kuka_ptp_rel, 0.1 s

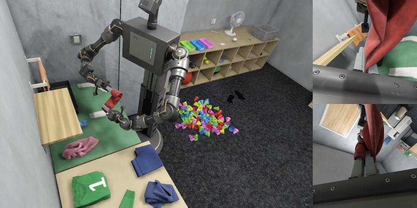R joints 26 38 -51 115 -32 17 173, 390 -12 1151, 0 100 0, -64 0 -77, 5. L joints 54 25 -108 79 22 40 17, 463 -35 1049, -6 -100 7, -74 0 -68, 4. Torso joints 937. Base. Camera 1138 690 2058, -65 -32 -69, -56 81 15

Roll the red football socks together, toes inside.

R: GRIP(0.0)
L: PTP_REL {A1 1.17, A2 -0.36, A3 -0.44, A4 -0.62, A5 0.49, A6 0.88, A7 -2.71}
L: GRIP(0.0)
